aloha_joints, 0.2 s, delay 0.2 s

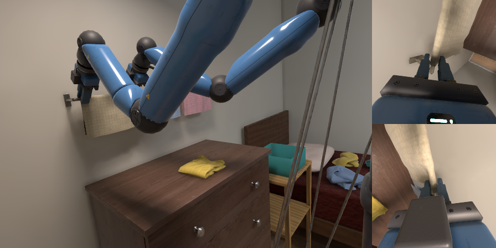R joints -29 49 82 -20 -90 -68, 729 56 554, 70 0 -72, 72 0 70, 19. L joints 5 41 99 3 -96 87, 729 259 554, 69 0 -72, -72 0 -69, 24. Torso joints 844. Base. Camera -98 546 558, 70 -69 -18, -71 -70 -10
[0.087, 0.708, 1.736, 0.060, -1.684, 1.518, 0.26, -0.503, 0.851, 1.425, -0.342, -1.571, -1.192, 0.20, 0.844, 0.000, 0.000, 0.000]

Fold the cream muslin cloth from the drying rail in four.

[0.086, 0.710, 1.735, 0.060, -1.686, 1.519, 0.20, -0.503, 0.851, 1.425, -0.342, -1.572, -1.193, 0.16, 0.844, 0.000, 0.000, 0.000]
